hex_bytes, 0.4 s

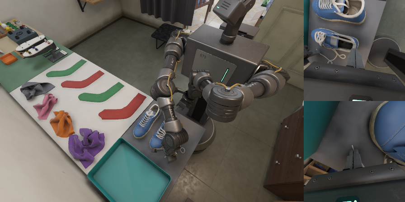R 62 901 208, 0 100 0, -23 0 97, 1. L 130 780 460, -35 93 -5, 56 26 79, 0. Base. Camera 920, -4 83 56, 100 4 0

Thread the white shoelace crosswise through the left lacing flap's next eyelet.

79F86F58382E710925FFF800800800800800800FEF800800800
